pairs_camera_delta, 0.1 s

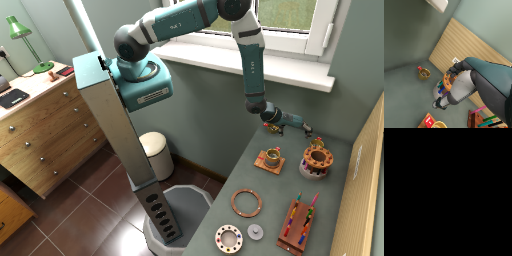R 418 23 904, 39 61 69, 88 -2 -47, 79, tips 15 0 125, 21 94 126, 4 94 126. Base. Camera 850, -13 -71 -69

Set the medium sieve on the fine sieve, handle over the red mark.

position x=+51 y=-12 z=+2 rotation rx=+5.8 ry=+2.6 rz=+1.3 grip=-5 thumb thumb_x=+0 thumb_y=+6 thumb_z=+1 index index_x=+0 index_y=-4 index_z=+0 middle middle_x=+0 middle_y=-1 middle_z=+0 | base forward=+0 left=+0 turn_left=+0.0
